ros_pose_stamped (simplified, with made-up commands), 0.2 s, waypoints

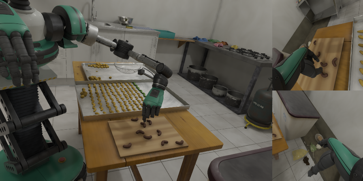R 488 -167 337, 0 0 -100, 100 0 0, 96, tips 15 -12 123, 21 106 124, 4 106 125, -13 107 122, -28 104 102. L 547 287 54, -1 2 -100, -28 96 2, 11, tips 15 -29 124, 15 -66 126, 6 -44 74, -9 -40 66, -21 -39 59. Base. Camera 903 -307 490, -54 74 -41, 76 63 13
right_pose: {position: {x: 0.4880, y: -0.1674, z: 0.3371}, orientation: {x: 0.707, y: 0.707, z: 0.001, w: 0.000}}
right_gripper: {position: 0.0960}
right_thumb: {thumb_x: 0.0149, thumb_y: -0.0120, thumb_z: 0.1231}
right_index: {index_x: 0.0211, index_y: 0.1056, index_z: 0.1242}
right_middle: {middle_x: 0.0039, middle_y: 0.1063, middle_z: 0.1253}
right_ring: {ring_x: -0.0126, ring_y: 0.1067, ring_z: 0.1216}
right_little: {little_x: -0.0281, little_y: 0.1044, little_z: 0.1022}
left_pose: {position: {x: 0.5470, y: 0.2873, z: 0.0543}, orientation: {x: 0.144, y: -0.990, z: -0.008, w: 0.002}}
left_gripper: {position: 0.0110}
left_thumb: {thumb_x: 0.0148, thumb_y: -0.0286, thumb_z: 0.1244}
left_index: {index_x: 0.0151, index_y: -0.0655, index_z: 0.1258}
left_middle: {middle_x: 0.0065, middle_y: -0.0435, middle_z: 0.0742}
left_ring: {ring_x: -0.0095, ring_y: -0.0400, ring_z: 0.0658}
left_little: {little_x: -0.0209, little_y: -0.0390, little_z: 0.0594}
base: {forward: 0.0000, left: 0.0000, turn_left: 0.000}

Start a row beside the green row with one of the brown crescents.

left_pose: {position: {x: 0.5376, y: 0.2849, z: 0.0379}, orientation: {x: 0.144, y: -0.990, z: -0.008, w: 0.002}}
left_gripper: {position: 0.0105}
left_thumb: {thumb_x: 0.0149, thumb_y: -0.0284, thumb_z: 0.1244}
left_index: {index_x: 0.0150, index_y: -0.0653, index_z: 0.1258}
left_middle: {middle_x: 0.0064, middle_y: -0.0437, middle_z: 0.0743}
left_little: {little_x: -0.0207, little_y: -0.0390, little_z: 0.0595}
base: {forward: 0.0000, left: 0.0002, turn_left: 0.000}
